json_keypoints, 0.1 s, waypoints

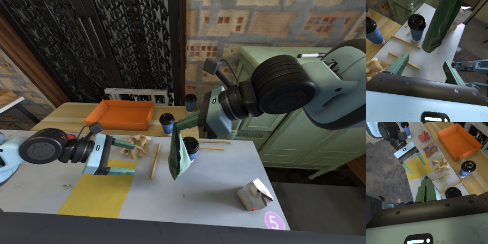R 384 17 398, 16 75 -64, 98 -21 0, 2. L 362 197 241, 22 -72 -66, -95 -30 0, 87. Base. Head 3 45. Camera 161 4 629, 71 4 -71, 5 -100 0
{"right": {"points": [364.5, -73.6, 474.3, 373.2, 19.1, 397.8, 394.5, 14.5, 397.8]}, "left": {"points": [334.9, 283.3, 319.4, 310.9, 180.7, 240.8, 413.0, 213.1, 240.3]}, "base": [0.0, 0.0, 0.000], "head": [0.054, 0.786]}

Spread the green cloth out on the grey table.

{"right": {"points": [368.6, -61.7, 473.6, 378.7, 31.2, 397.2, 403.2, 25.2, 397.4]}, "left": {"points": [335.1, 278.8, 300.8, 312.0, 173.1, 226.1, 414.2, 205.4, 225.7]}, "base": [-0.3, 0.0, 0.000], "head": [0.059, 0.786]}
